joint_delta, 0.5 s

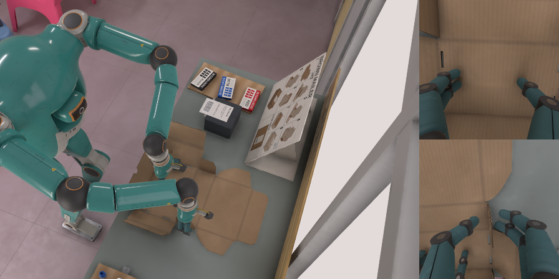R joints 104 41 -89 55 100 -76 124, 644 -166 59, 6 0 -100, 2 -100 0, 31, tips 0 -27 146, 12 25 147, -12 17 147. L joints 106 27 -89 82 -100 74 -8, 521 -36 20, 21 3 -98, 2 -100 -2, 100, tips 0 59 145, 12 -58 147, -12 -58 147. Torso joints 443. Base. Camera 813 -632 1358, -14 52 -84, 93 36 6

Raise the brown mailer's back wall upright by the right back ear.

R498496501494498502498479t500511500i500489500m500490500 L486500494500487479503485t500499501i500500500m500518503 T499 B500500500
